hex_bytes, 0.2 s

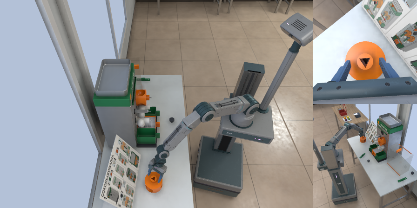R -30 1440 607, -25 91 -34, -80 0 59, 72. Base. Camera 1547, -1 76 65, 100 1 0

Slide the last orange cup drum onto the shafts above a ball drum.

7E880A89380080080057C800800800
